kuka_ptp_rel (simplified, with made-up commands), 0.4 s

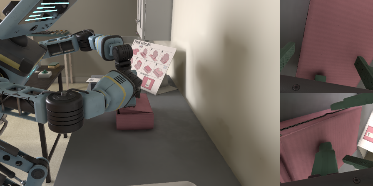R joints 122 38 -88 91 119 -52 43, 583 -53 107, 5 73 -68, -2 68 73, 0. L joints 138 8 -100 74 101 -84 -26, 584 3 108, 7 0 -100, 100 -1 7, 110. Torso joints 282. Base. Camera 452 -1083 538, 17 92 -35, 99 -17 2

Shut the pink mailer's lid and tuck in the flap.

R: PTP_REL {A1 -2.11, A2 0.09, A3 -0.24, A4 0.13, A5 -1.13, A6 1.33, A7 -0.90}
L: PTP_REL {A1 1.44, A2 0.74, A3 1.37, A4 1.74, A5 1.03, A6 -1.69, A7 1.10}
